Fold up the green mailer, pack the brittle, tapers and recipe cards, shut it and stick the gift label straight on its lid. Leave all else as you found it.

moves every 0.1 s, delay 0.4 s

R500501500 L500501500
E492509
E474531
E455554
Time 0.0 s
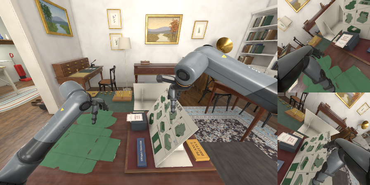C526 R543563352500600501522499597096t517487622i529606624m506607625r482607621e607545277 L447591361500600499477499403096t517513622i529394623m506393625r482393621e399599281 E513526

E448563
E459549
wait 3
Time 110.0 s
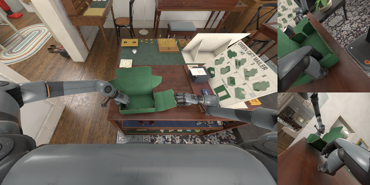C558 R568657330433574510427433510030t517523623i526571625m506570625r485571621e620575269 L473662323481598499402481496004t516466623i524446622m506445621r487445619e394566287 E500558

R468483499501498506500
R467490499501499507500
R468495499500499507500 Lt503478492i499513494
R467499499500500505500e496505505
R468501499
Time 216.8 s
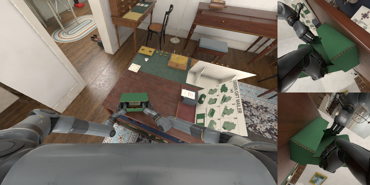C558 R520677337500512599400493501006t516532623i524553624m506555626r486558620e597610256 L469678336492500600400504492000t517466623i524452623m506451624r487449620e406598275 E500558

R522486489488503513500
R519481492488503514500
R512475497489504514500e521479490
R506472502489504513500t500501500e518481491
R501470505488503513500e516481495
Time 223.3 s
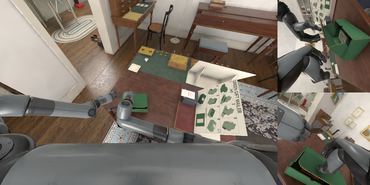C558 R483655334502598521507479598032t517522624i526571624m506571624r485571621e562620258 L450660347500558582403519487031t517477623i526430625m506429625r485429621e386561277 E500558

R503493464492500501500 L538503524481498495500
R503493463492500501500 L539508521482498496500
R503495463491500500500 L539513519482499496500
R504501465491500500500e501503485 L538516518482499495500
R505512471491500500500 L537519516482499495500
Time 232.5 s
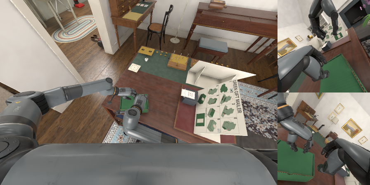C558 R510650326519593530535465587033t517522624i526572624m506572624r485572621e570622246 L489667342540592506409540487019t516472624i525437625m506436625r486436621e400582286 E500558

R539492518506517495500e497500504 L490475507500496501500t500494500i499506500m500506500r500505500
R539492519506516495500e493501502 L491475509499496500500t500494500m500505500r500505500
R540492520506516495500 L491476511499496500500t500494499i500503499r500505500
R541492520507517495500 L492477513500497500500i500503499m500502499
R540492520507517495500 L493478514500497500500t502488496i499507497m500504498
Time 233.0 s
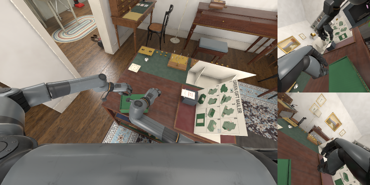C558 R529645336535588531555453569033t517522624i526572624m506572624r485572621e570621248 L483655344538592509410539481004t517465624i524445625m506444625r487443621e394573283 E500558

R540492520506516495500 L494479513500496501500t502486495i499509497m500504498
R540492520506516495500 L494479512500496501500t501495498i500504498m500502499e497479502
R540492519506517495500 L494480512500497500500t501498499i500502499m500501500e498481502
R539492519506517495500 L495482512500497500500
R538492519506516495500 L495486510t501498499
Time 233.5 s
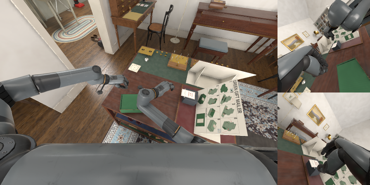C558 R554639347554580527569440540033t517522624i526572624m506572624r485572621e568621255 L478641351536592511411538474000t516458623i524449625m506449624r487448621e390562283 E500558

R538492519506516495500 L497492506500499500500
R538492519506517496500 L499498502
R537493518506517496500
R535493518506516495500
R534493518507516495500 Li500503499
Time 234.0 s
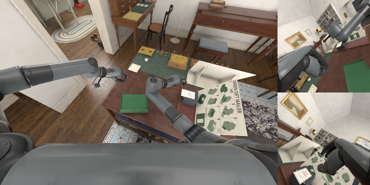C558 R576634358567572516572431510033t517522624i526572624m506572624r485572621e567617268 L475632357535593513413538469000t516460623i524448625m506450624r487449621e389555284 E500558

R532494516506515496500
R519496509503509498500
R506499503
hold
hold
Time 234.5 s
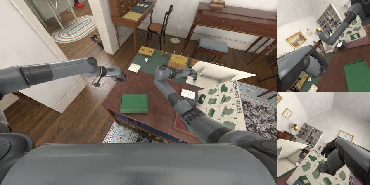C558 R596629367576565501564426480033t517522624i526572624m506572624r485572621e564607285 L475632357535593513413538469000t516460623i524449625m506450624r487449621e389555283 E500558

hold
hold
hold
L500501499
hold
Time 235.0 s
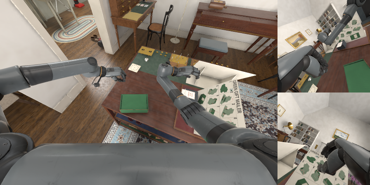C558 R598629368576565500563426478033t517522624i526572624m506572624r485572621e564606287 L475632357536593513413538469000t516460623i524449625m506450624r487449621e389555284 E500558

hold
hold
hold
R500503501 L500503501
R500507500e504506501 L500507500e500503500
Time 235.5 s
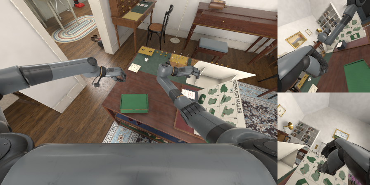C558 R598629368576565500563426478033t517522624i526572624m506572624r485572621e564606287 L475632356536593513413538469000t516460623i524449625m506450624r487449621e389555283 E500558

R500514500e504513501 L500513500e499509500
R500520500e502519500 L500519500e499515500
R500524501e500520501 L500524500e500520500
R500527501e499520501 L500528500e500523500
R500525500e499520500 L500525500e500520500
R500520499e501520500 L500520500e499516500
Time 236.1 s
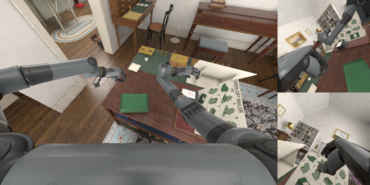C558 R598629368576565500563426478033t517522624i526572624m506572624r485572621e564607287 L475632357535593513413538469000t516460623i524449625m506450624r487449621e389556284 E500558

R500519499e502519500 L500518500e499516499
R500519500e502519500 L500519500e499516499
R500520500e501520500 L500520500e499516500
R500521501e501520500 L500520501e499517500
R500523501e501520500 L500522500e499518499
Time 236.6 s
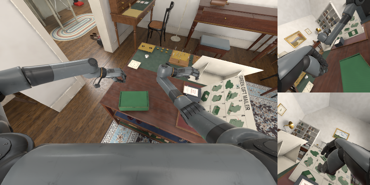C558 R598630368576565500563426478033t517522624i526572624m506572624r485572621e564607287 L475633356536593513413538469000t516460623i524449625m506450624r487449621e389557283 E500558

R500522500e501520500 L500522499e499519499
R500520500e501520500 L500521500e499517499
R500520500e501520500 L500521500e500517500
R500520500e501520500 L500520500e499517500
R500517500e503520500 L500516500e499514499
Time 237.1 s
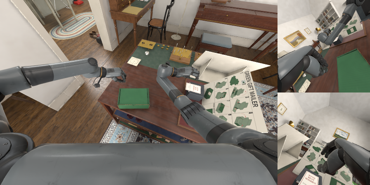C558 R597630368576565500563426478033t517522624i526572624m506572624r485572621e564606287 L475633356535593513413538469000t516460623i524449625m506450624r487449621e389556284 E500558

R500511500e504516500 L500510500e498508499
Le498502498
hold
hold
hold
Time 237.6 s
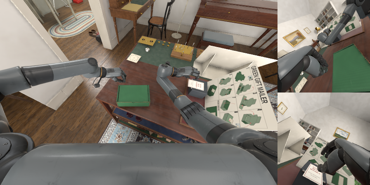C558 R597629368576565500563426478033t517522624i526572624m506572624r485572621e564606287 L475632356536593513413538469000t516460623i524449625m506450624r487449621e389556283 E500558

hold
R500513499501500499500
R500525498
R500530498
R501528499500501500500
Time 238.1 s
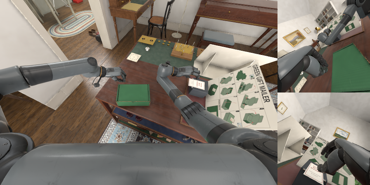C558 R598629368576565500563426478033t517522624i526572624m506572624r485572621e564606287 L475632356536593513413538469000t516460623i524449625m506450624r487449621e389555283 E500558

R505523500
R509516500t500503500i500499500m500497500r500498500
R508510500t500506500i500496500m500495500r500496500
R505505501m500495500
R504504500t500505500i500497500m500495500r500496500
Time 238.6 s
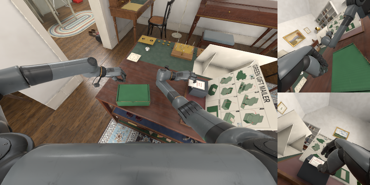C558 R598641367577564500562425477033t517522624i526572624m506572624r485572621e559604289 L475632356535593513413538469000t516460623i524449625m506450624r487449621e389555283 E500558

R503504500t500504500i500497500m500495500r500496500
Rt500504500i500497501m500495500r500496500
Rt500504500i500497501m500495500r500496500
Rt500504500i500496500m500495500r500496500
R500501500t500505500i499494500m500495500r500496500
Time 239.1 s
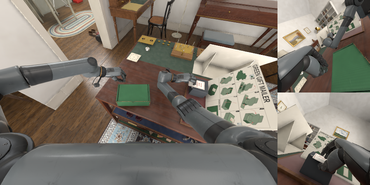C558 R601645367577564500562425477023t517528624i525568624m506566625r486568621e559603290 L475632356535593513413538469000t516460623i524449625m506450624r487449621e389555283 E500558

R500500500t500505500i499494500m500495500r500496500
Rt500505500i499494500m500500499r500496500
Rt500505500i499493500r500496500
R501501501t500505500i499493500r500496500
Rt500501499i500498499r500501500
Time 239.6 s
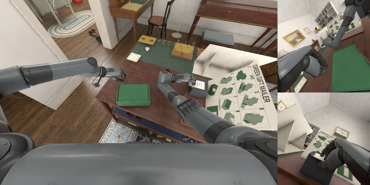C558 R602645367577564500563426477010t517534624i525563625m506559625r486562621e559603290 L475632356536593513413538469000t516460623i524449625m506450624r487449621e389555283 E500558

R499500501t501508497i500496498m500497500r500499500
R496497502t502515494i499492496m500495499r500498499
R491492504t502518492i499489495m500495498
R487482506t502516493m500495498
R488472505i499488495m500494497
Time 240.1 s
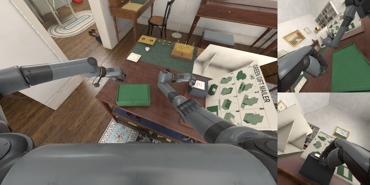C558 R602644367577564500562425477002t517539624i524555626m506559624r486558621e560604290 L475632356536593513413538469000t516460623i524449625m506450624r487449621e389555284 E500558

R494464502t502513495r500499500
R500459500
R506458498e516505494
R510461497e513504494
R507477497e508502496
